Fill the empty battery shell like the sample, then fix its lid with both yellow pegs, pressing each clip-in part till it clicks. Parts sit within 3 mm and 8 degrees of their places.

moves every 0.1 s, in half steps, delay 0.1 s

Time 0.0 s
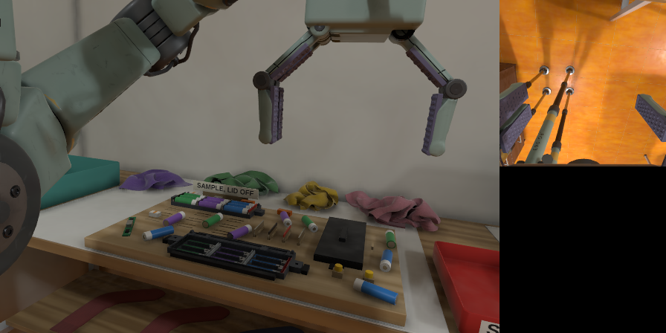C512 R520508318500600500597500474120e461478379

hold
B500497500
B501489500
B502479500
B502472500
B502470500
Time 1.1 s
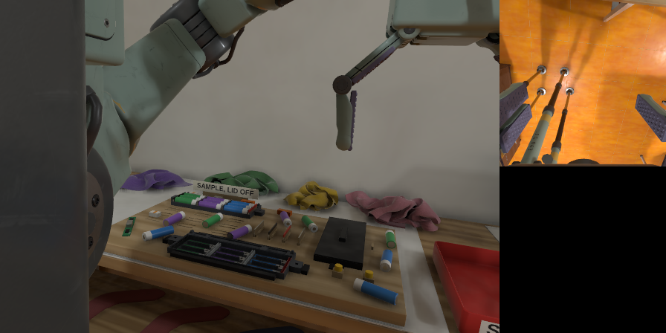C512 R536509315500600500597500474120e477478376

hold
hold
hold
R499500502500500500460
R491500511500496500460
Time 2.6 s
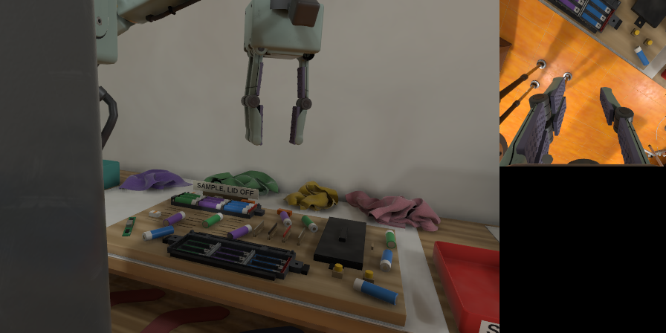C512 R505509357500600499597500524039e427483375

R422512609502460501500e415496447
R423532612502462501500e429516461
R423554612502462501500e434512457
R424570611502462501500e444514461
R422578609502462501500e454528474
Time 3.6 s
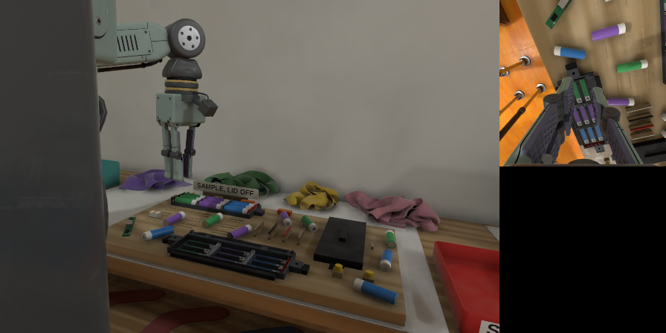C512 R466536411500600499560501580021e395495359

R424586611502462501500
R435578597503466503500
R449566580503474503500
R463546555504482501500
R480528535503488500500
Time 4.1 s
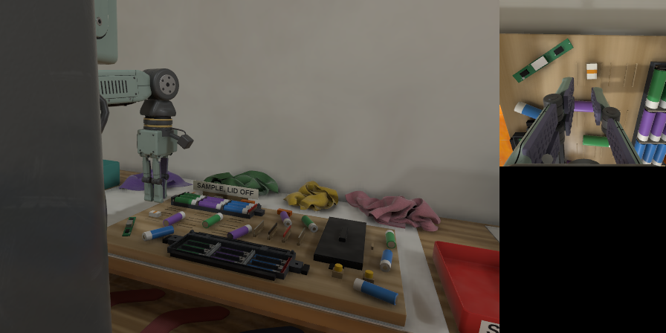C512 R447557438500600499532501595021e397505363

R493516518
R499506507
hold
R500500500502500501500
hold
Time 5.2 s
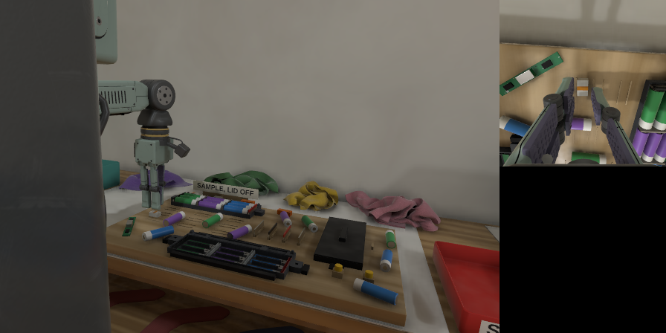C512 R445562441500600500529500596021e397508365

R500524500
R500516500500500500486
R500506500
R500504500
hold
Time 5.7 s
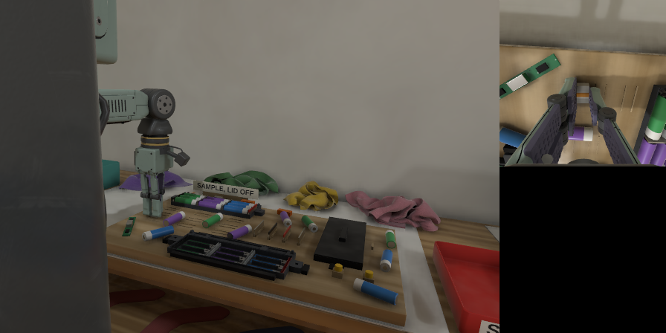C512 R445567441500600500529500596015e397510365

hold
hold
R499486502
R501470498
R515458484
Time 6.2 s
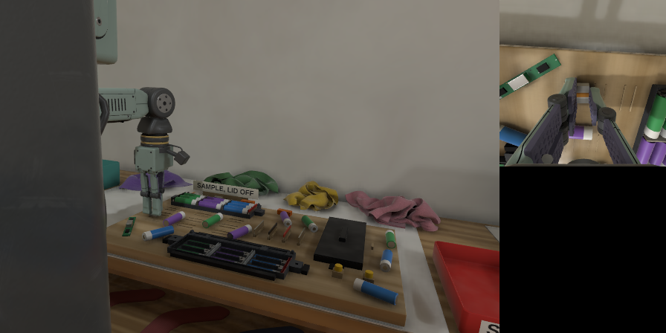C512 R445566441500600500529500596014e397510365

R535458466499502502500
R559472442
R579490425498504499500
R589500412498504499500
R587502414498504499500
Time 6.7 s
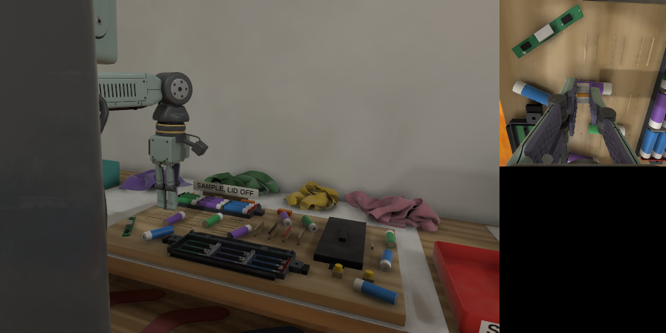C512 R459558428500600500532500595014e396505363

R582506420498504499500
R567510433498504499500
R546516455
R531518471
R513514487
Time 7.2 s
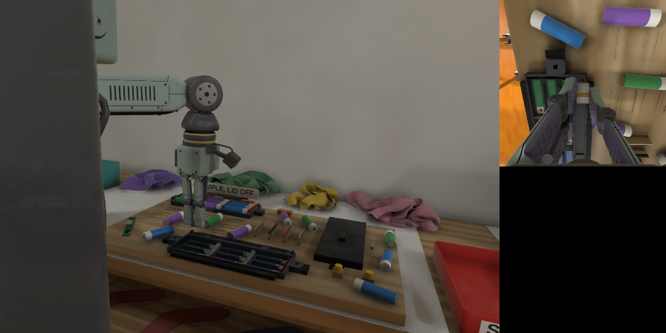C512 R476561411500600500534500594014e398504364

R503506497
R500502500
hold
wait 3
R500506500
R498512499500502500500
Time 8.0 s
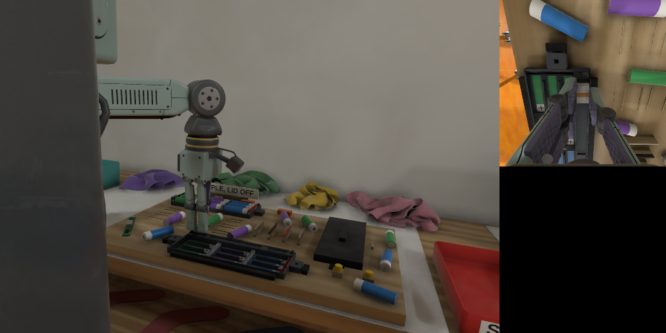C512 R477562410500600500534500594014e399505365

R498512499
R497510500
R500512500
R500516500
R500518500
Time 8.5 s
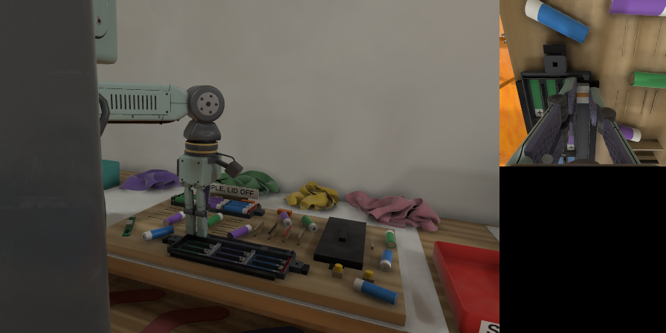C512 R476564410500600500535500594014e398506365

R500524500
R500526500
R500528500
hold
hold
R500516500
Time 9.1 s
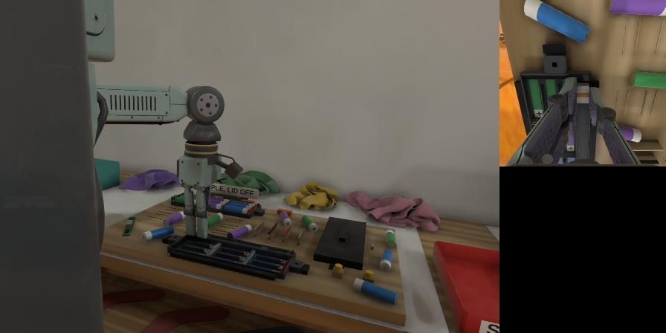C512 R477565410500600501535499594014e398506365

R500506500
R500502500
R500500500500500500510
R500500500500500500508
hold
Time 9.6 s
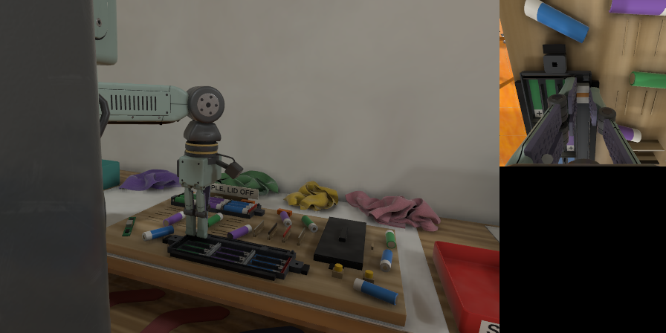C512 R477565410500600500535500594015e398506365

hold
hold
hold
R500484500
R496470502500502500500
R474462510500518500497
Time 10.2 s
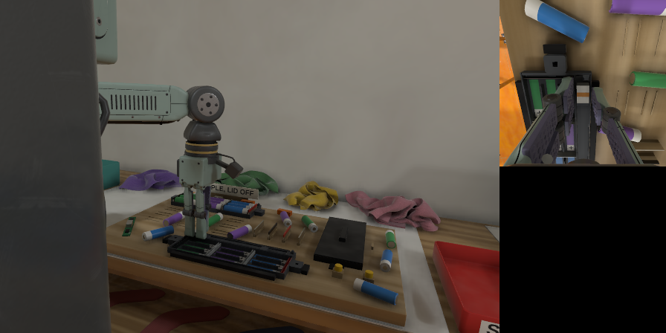C512 R477564410500600500535500594022e398506365

R447468519500538500500
R416478528500558500500
R398492534500572500500
R387500538500580500500
R387502538499580502500
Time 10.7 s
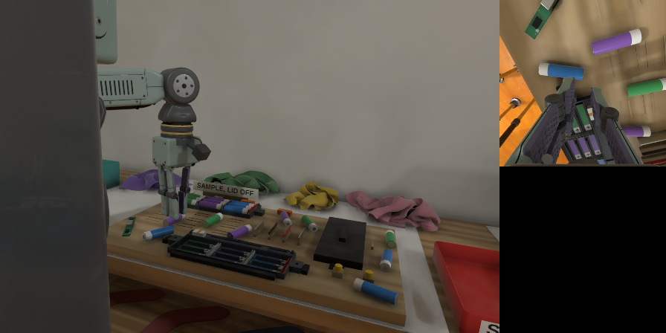C512 R461557415500600500568500574019e391506358

R401504534500572500500
R420506526502560501500
R447510519502542501500
R470514512500524503500
R485512506500512503500
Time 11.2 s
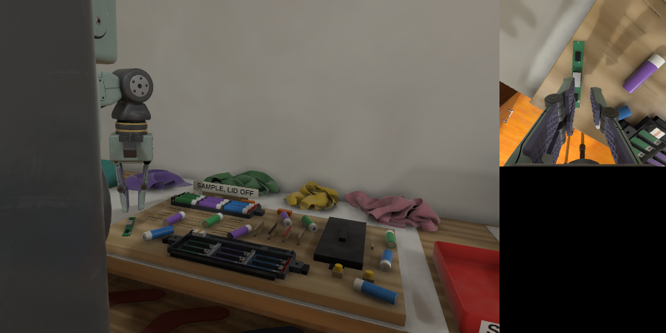C512 R437558423501600500597499525019e385510351

R493506502
R500502500500500500500
hold
hold
R500500500
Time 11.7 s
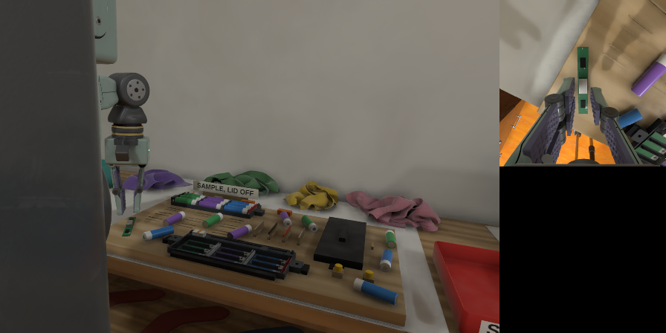C512 R436560424500600500598500520019e384511350

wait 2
R500508500
R501518498500498500500
R501528498
R498530499
R498524499
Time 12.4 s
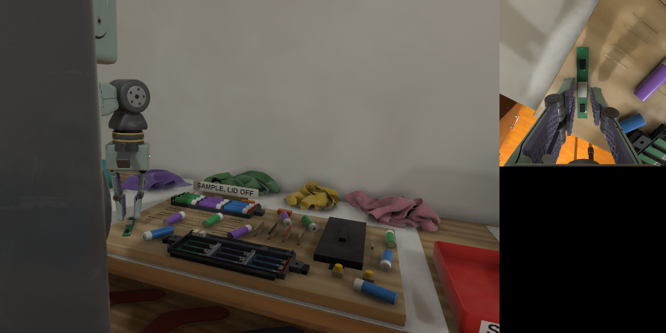C512 R436564424500600500598500521019e384512350

R500516500501500498481
R502508501
R500504500500500500500
R500502500
hold
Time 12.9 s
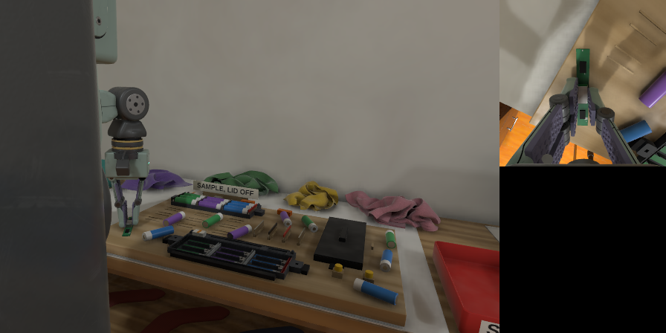C512 R436567424500600500598500521012e384514350

hold
R500484500
R504468498500498500500
R525458492500488500500e508484509
R551460482500476500500
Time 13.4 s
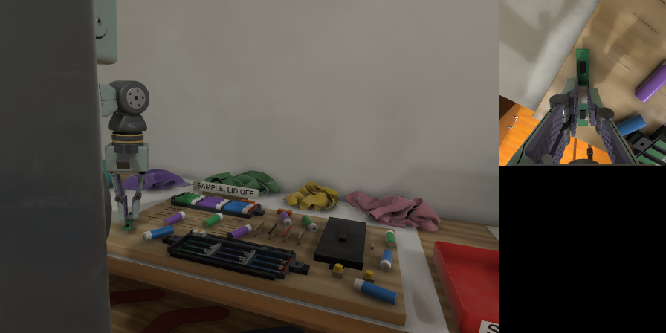C512 R436563423500600500597500522011e384513350

R584474472500460500500
R610490462500446500500
R626500458500438500500
R632502454498436499500
R630500456498436499500
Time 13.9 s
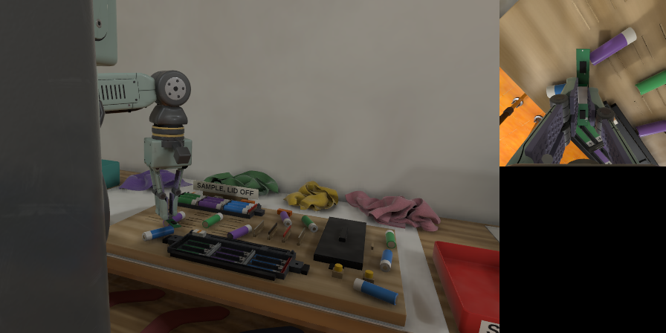C512 R462558415499600501579500561011e390508357

R629502455500436497500
R615504459501442498500
R593510467501452498500
R567516477498466499500
R540520489498480499500
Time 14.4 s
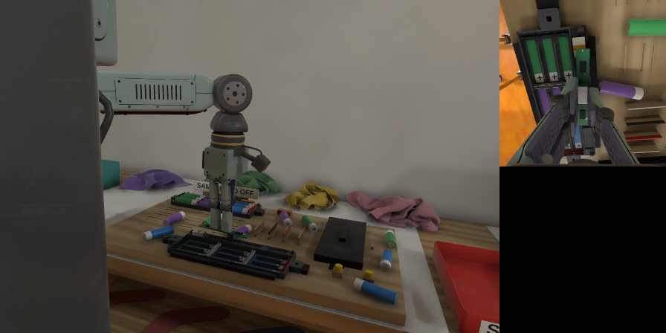C512 R491560404499600501541500591011e406503370

R517514495500490497500
hold
hold
hold
hold
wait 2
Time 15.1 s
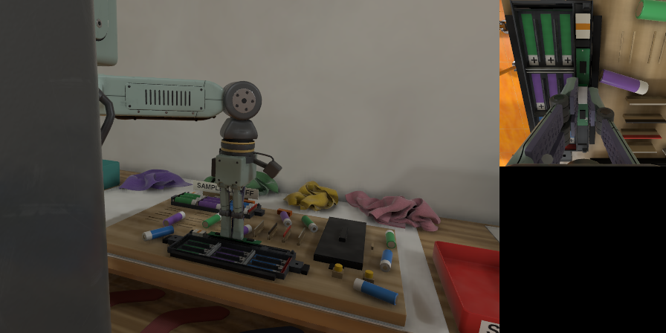C512 R494562403500600500535500594011e409503373

R500506500
R502512501
R502514501
R500512500
R498512499
R500514500
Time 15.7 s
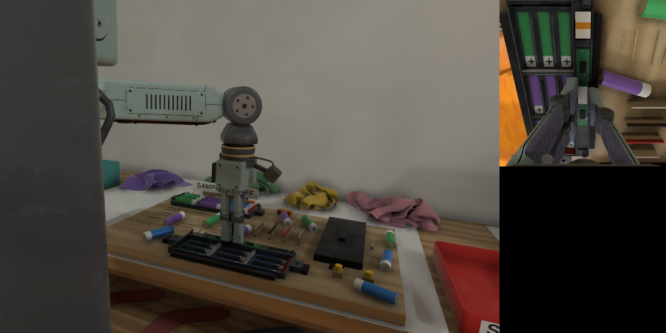C512 R495565403500600500535500594011e409504373

R500520500499500502500
R500526500
R500528500
hold
hold
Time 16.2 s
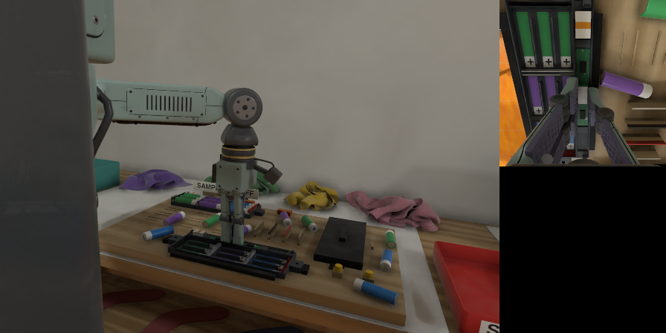C512 R495565403500600501535500594011e410505373

R500516500
R500506500
R500502500
R500500500500500500511
hold
hold
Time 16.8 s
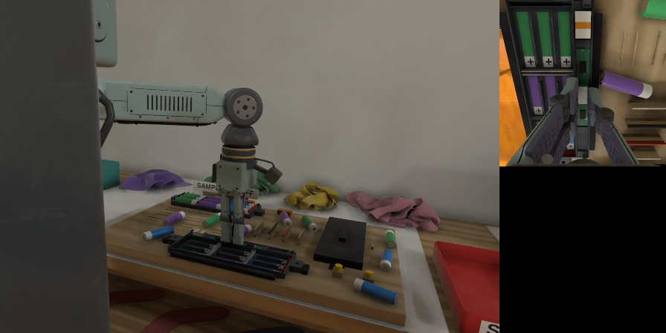C512 R495565403500600500535500594011e410504373

hold
hold
hold
R500484500
R502468501500504500493
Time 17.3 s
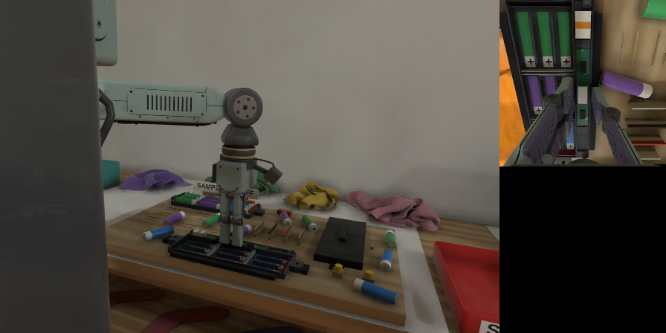C512 R495565403500600500535500594022e410504373

R514462508500522500500
R529468515500546500500
R545480524500570500500
R556494529500586500500
R559502532500594500500
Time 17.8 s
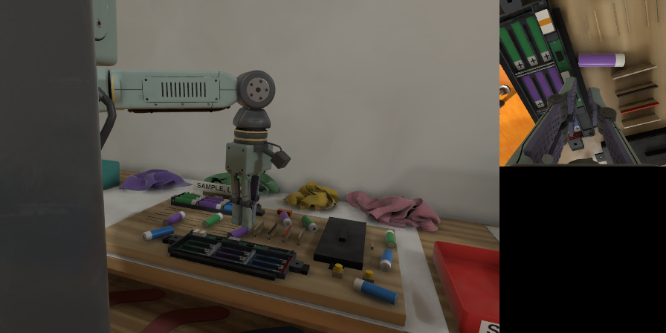C512 R502557407500600500567500574015e415502376

R561502533500600500500
R561500533500600500500
R559500532502596501500
R551504529503584500500
R542508524501570498500
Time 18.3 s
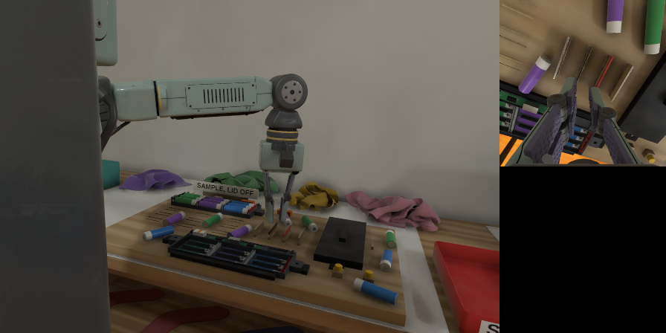C512 R517557416499600500600501497015e432506384

R529512515500548500500
R517516508500528500500
R507512503501514498500
R503506503
hold
